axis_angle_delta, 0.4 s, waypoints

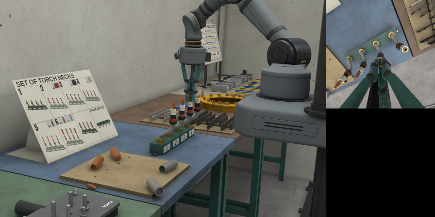R 462 -327 169, 0 0 -100, 25 -97 0, 9. Base. Camera -125 1228 475, 40 -89 -21, -91 -42 3

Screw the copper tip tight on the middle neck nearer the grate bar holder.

position: 0.0 0.0 0.0; rotation: 0.00 0.00 -1.00 20.5; gripper: 0.0
base: 0.0 0.0 0.0
